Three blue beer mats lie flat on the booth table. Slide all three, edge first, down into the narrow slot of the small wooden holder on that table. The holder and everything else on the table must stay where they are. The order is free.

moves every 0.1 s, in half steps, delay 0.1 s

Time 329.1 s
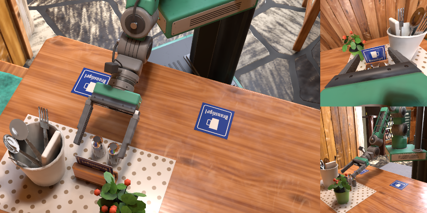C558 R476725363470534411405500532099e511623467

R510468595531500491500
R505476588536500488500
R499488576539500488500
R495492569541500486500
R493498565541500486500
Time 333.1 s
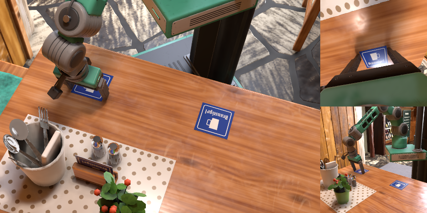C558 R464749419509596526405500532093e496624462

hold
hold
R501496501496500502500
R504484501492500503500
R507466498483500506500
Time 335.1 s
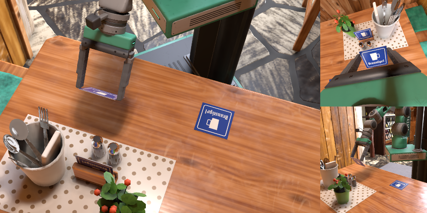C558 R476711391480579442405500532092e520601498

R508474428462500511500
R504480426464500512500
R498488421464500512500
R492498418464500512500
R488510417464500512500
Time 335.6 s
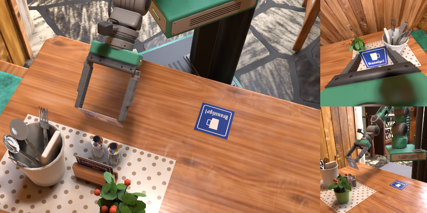C558 R477705372473555421405500533092e519604492

R486522424466500512500
R488532440475500509500
R490538458480500506500
R492534476
R497528489494500503500
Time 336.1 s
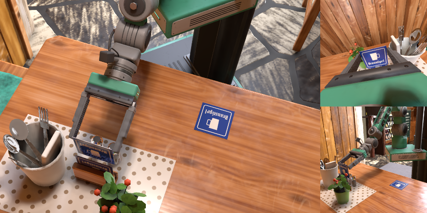C558 R475712356470534411405501533092e514615473

R498514496
hold
hold
hold
R499512501
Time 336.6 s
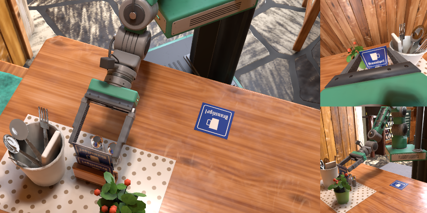C558 R474714355469532410405500533092e513618470

R499522499
R499536499
R500540497
R500546500
R500542500
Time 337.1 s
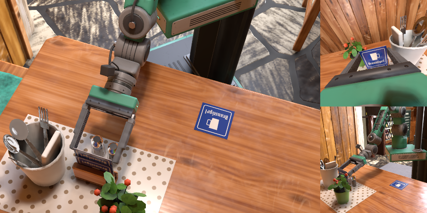C558 R474722355469532411405500533092e512622466

R499534501
R499526501
R500518500
R500512500
R500506500
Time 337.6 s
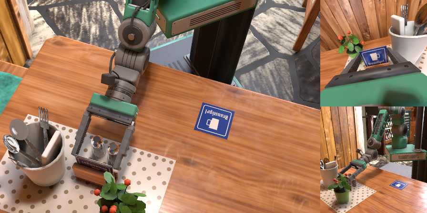C558 R474729355469532410405500533092e510627462

hold
hold
R500500500500500500507
hold
hold
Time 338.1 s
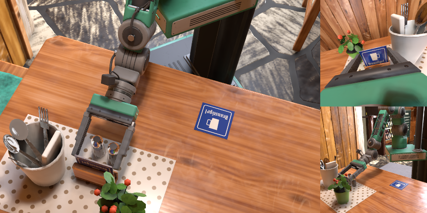C558 R474729355469532410405500532092e510628462

R500500500
R502496504
R505490515
R512480531503500500500
R524472547506500497500
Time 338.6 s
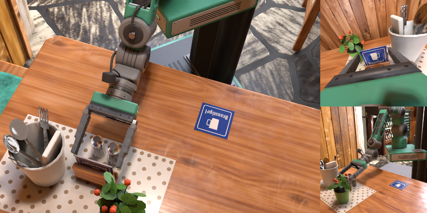C558 R475728357469532410405500532099e510627463

R539464561513500495511
R553462572521500492500
R563466573528500491500
R570476566535500489500
R571486556539500488500
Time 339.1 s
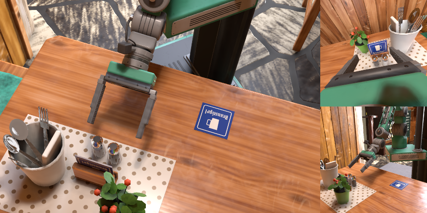C558 R487720373472547417405500532110e518612479

R572492546541500486500
R570498539541500486500
R572500532541500486500
R573504528541500486500
R576504525541500486500
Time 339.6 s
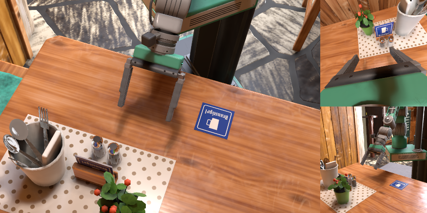C558 R505719384478575438405500532110e525603493

R577508520541500486500
R578512516541500486500
R578514513541498486500
R578514510541498486500
R577516509539500485500
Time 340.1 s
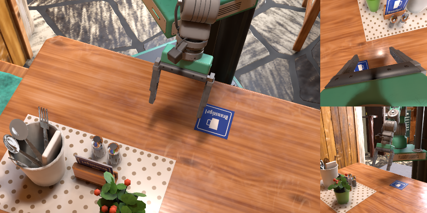C558 R524721388488593466405499532110e528603488

R577522509541500486500
R572530508541500486500
R568538507541500486500
R560548504539500485500
R551558504536500485500
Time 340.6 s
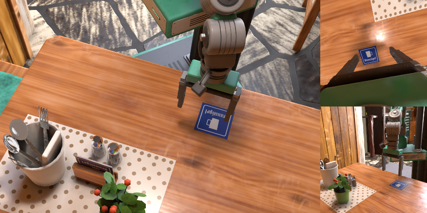C558 R542728390499600500405499532110e531610471

R538562503532500486500
R527564503527500489500
R514558502521500492500
R507544501514500494500
R503526500507500496500
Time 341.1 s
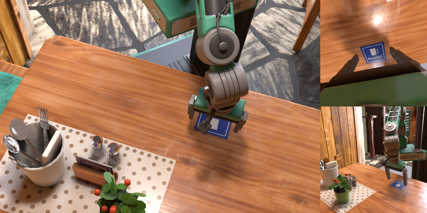C558 R549743391507597524405499532110e532625452

R501512501
hold
hold
R499508499
R499516499
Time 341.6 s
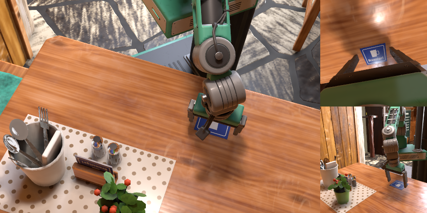C558 R550745391509596526405500532110e531628450

R500520500
R500516500
R500512500
R500508500
R500504500
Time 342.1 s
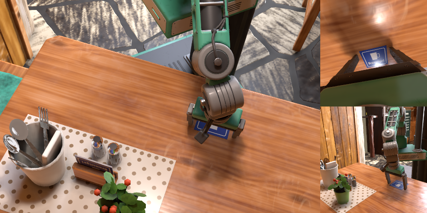C558 R549749391509596526405500532110e531631448

R500504500500500500480
hold
hold
hold
hold
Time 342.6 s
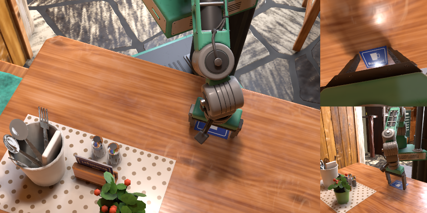C558 R550749390508596525405500532095e531631448

hold
hold
R499502504501500499497
hold
hold
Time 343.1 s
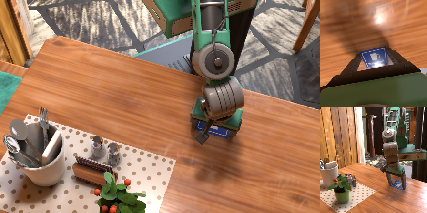C558 R549749391509596526405500532092e532631448

hold
hold
hold
R496494502496500502500
R492482503489500503500
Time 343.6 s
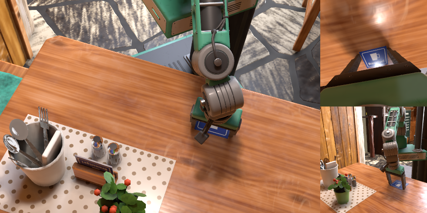C558 R549749391509596526405500532092e531631448

R486462503482500505500
R477448503476500508500
R465438502468500511500
R453432500464500512500
R443430496461500515500
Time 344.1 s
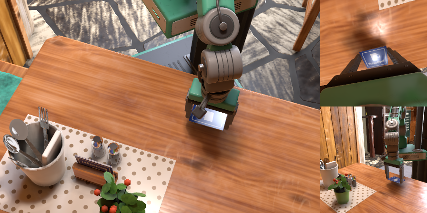C558 R543738391503600505405501532092e532618460

R436434492461500515500
R429438488461500515500
R422440484461500515500
R416444481462502514500
R410448479462502514500
